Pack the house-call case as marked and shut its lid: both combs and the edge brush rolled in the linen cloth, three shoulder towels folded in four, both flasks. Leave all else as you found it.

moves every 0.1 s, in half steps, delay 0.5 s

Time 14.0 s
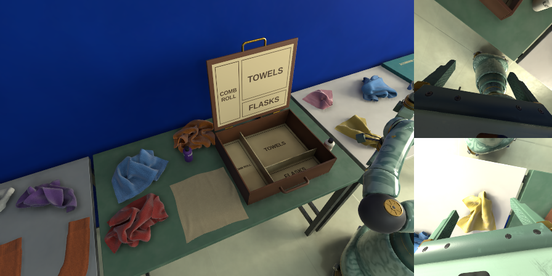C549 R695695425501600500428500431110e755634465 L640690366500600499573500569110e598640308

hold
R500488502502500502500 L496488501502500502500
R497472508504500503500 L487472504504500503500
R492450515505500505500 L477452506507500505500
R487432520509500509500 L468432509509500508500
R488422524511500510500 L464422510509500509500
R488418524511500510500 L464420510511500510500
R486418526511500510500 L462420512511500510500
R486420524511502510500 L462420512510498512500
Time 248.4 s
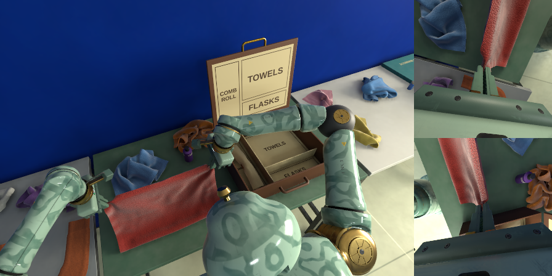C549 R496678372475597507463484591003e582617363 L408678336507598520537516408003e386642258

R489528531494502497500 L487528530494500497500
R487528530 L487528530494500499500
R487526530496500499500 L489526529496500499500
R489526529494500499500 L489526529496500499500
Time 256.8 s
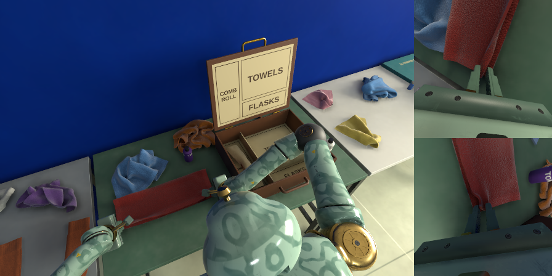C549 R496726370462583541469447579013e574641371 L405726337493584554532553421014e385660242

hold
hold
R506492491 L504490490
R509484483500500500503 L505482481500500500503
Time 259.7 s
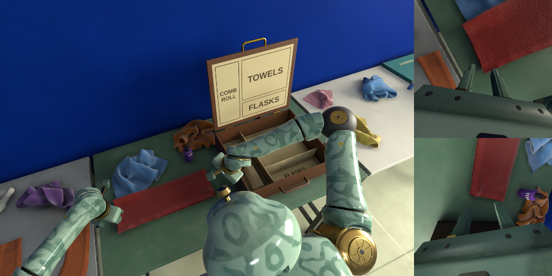C549 R501699370468593519430464561048e585618363 L404709337495598519597509477034e385654258

R499478504496488497503 L497504508491470494500
R499478504498488498500 L496506510491468494500
R500478502498488498500 L498506510493470495500
R498482502498490498500 L499504508494476497500
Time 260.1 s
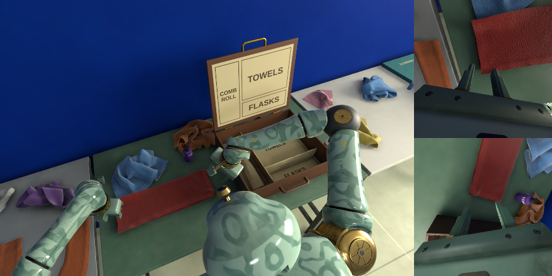C549 R500694371468594514424466555053e585616362 L403710340496599511600504501035e386653264

R500488502498492498500 L497504506496482497503
R500494500 L500502502498490498500
hold
hold
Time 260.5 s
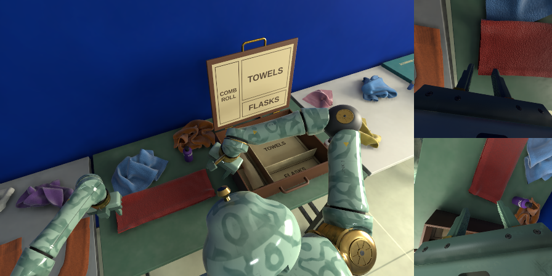C549 R500689372469595509419469549059e586615362 L402711342498600504597501524038e387653269

hold
hold
hold
L500514502500500498500
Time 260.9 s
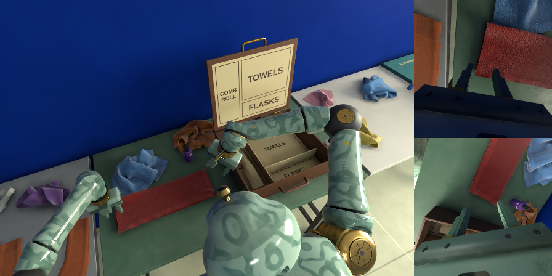C549 R500687373470595506415470544059e586615361 L402712343500600500593500537041e388652272

L499532506501500496500
L496548510503500494500
L496554510503500492500
L499550506504500490500
L501540504503500492500
L500528502
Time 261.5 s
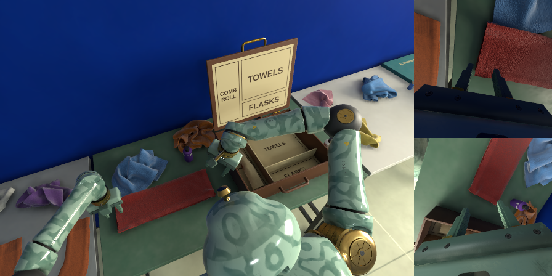C549 R500687373470595506415470544059e586615361 L402713343501600500593499537041e388653272

L500522500
L500514498502500500500
L500506498
hold
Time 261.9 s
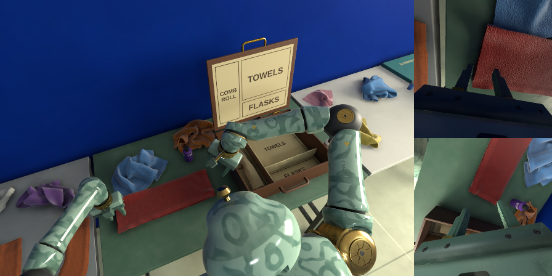C549 R500687373470595506415470544059e586615361 L402724345507600502593493537041e389659273

hold
L500504498500500500495
hold
hold
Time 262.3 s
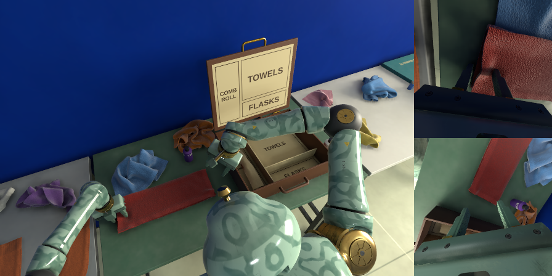C549 R500687373470595506415470544059e586615361 L401729346508600503592491537041e389661273

hold
L500504498498500502494
hold
hold
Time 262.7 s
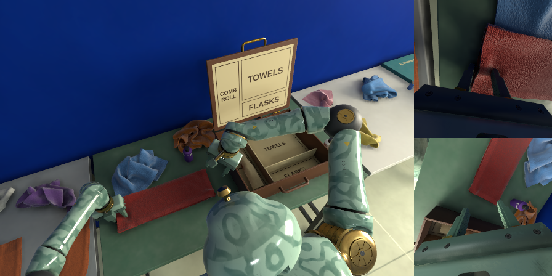C549 R500687373470595506415470544059e586615361 L402729346509600504592490537036e389661273

hold
hold
hold
hold
hold
